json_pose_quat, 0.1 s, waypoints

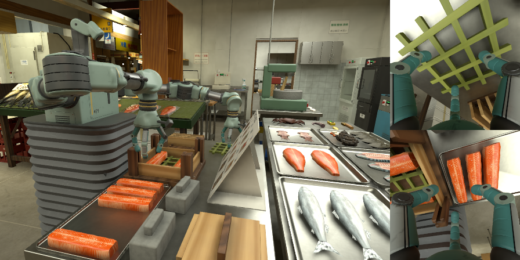R 393 -166 153, -5 0 -100, -70 -72 3, 69, tips 0 -42 146, 36 21 146, -37 21 146. L 645 397 43, 0 0 -100, -9 -100 0, 97, tips 0 57 147, 49 -28 147, -49 -28 147. Base. Camera 743 -902 427, -23 94 -24, 97 24 1
{"right": {"position": [0.393, -0.166, 0.153], "rotation": [0.007, 0.926, -0.377, -0.023], "gripper": 0.069, "thumb": [0.000, -0.042, 0.146], "index": [0.036, 0.021, 0.146], "middle": [-0.037, 0.021, 0.146]}, "left": {"position": [0.645, 0.397, 0.043], "rotation": [0.001, 0.999, -0.046, -0.002], "gripper": 0.097, "thumb": [0.000, 0.057, 0.147], "index": [0.049, -0.028, 0.147], "middle": [-0.049, -0.028, 0.147]}, "base": [0.000, 0.000, 0.000]}

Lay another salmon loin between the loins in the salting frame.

{"right": {"position": [0.388, -0.225, 0.155], "rotation": [0.006, 0.960, -0.278, -0.017], "gripper": 0.068, "thumb": [0.000, -0.042, 0.147], "index": [0.037, 0.021, 0.146], "middle": [-0.036, 0.021, 0.146]}, "left": {"rotation": [0.000, 0.999, -0.041, 0.000], "thumb": [0.000, 0.056, 0.147], "index": [0.048, -0.028, 0.147], "middle": [-0.048, -0.027, 0.147]}, "base": [0.001, 0.000, 0.001]}
